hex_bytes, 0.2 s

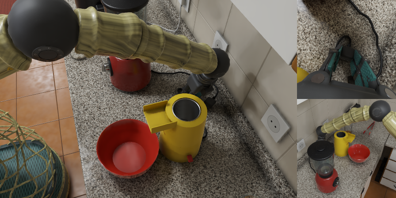R 169 751 600, -13 96 26, 89 -1 46, 35. Camera 788, 1 79 61, 100 -1 0

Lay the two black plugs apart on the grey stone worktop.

804808806800800800C57
